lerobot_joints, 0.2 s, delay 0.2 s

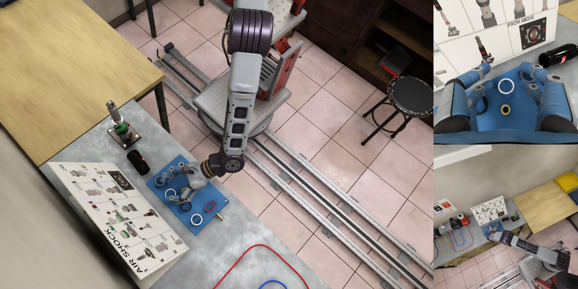R joints -40 81 75 85 -51 62, 760 302 867, 74 -38 -55, -46 -89 -1, 50, tips 19 -33 147, 18 33 147, -18 33 147, -18 -33 147. Torso joints 627. Base. Camera 917 601 1907, -34 -27 -90, -70 71 6
{"j1.pos": -40.5, "j2.pos": 80.9, "j3.pos": 75.4, "j4.pos": 85.0, "j5.pos": -50.6, "j6.pos": 61.9, "grip.pos": 39, "thumb_x.pos": 18.7, "thumb_y.pos": -33.0, "thumb_z.pos": 146.8, "index_x.pos": 18.4, "index_y.pos": 32.6, "index_z.pos": 146.7, "middle_x.pos": -18.4, "middle_y.pos": 33.1, "middle_z.pos": 146.9, "ring_x.pos": -18.4, "ring_y.pos": -32.7, "ring_z.pos": 146.8, "t1.pos": 626.7, "forward.pos": 0.0, "left.pos": 0.0, "turn_left.pos": 0.0}

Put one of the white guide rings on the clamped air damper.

{"j1.pos": -39.9, "j2.pos": 84.6, "j3.pos": 71.6, "j4.pos": 84.0, "j5.pos": -50.1, "j6.pos": 61.9, "grip.pos": 40, "thumb_x.pos": 18.8, "thumb_y.pos": -33.2, "thumb_z.pos": 146.8, "index_x.pos": 18.4, "index_y.pos": 33.8, "index_z.pos": 146.6, "middle_x.pos": -18.4, "middle_y.pos": 33.4, "middle_z.pos": 146.9, "ring_x.pos": -18.4, "ring_y.pos": -33.6, "ring_z.pos": 146.7, "t1.pos": 626.7, "forward.pos": 0.0, "left.pos": 0.0, "turn_left.pos": 0.0}
